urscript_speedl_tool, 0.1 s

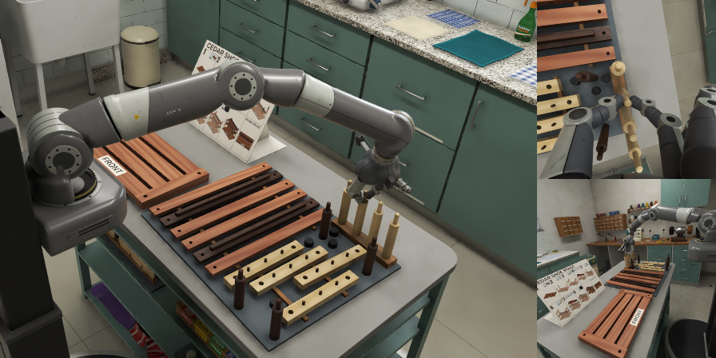R 341 958 1260, -4 95 32, 90 -11 43, 7, tips 0 -17 176, 30 120 162, 0 14 178, -30 120 162. Base. Camera 1131, 4 59 81, 100 -8 0

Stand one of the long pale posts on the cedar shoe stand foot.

speedl(in_tool([0.000, 0.000, 0.000, 0.00, 0.00, 0.00]), a=5)
rq_move(255)
set_thumb([0.000, 0.024, -0.014])
set_index([0.000, -0.043, 0.030])
set_middle([0.000, -0.042, -0.027])
set_ring([0.000, -0.042, 0.030])
set_base([0.000, 0.000, 0.00])
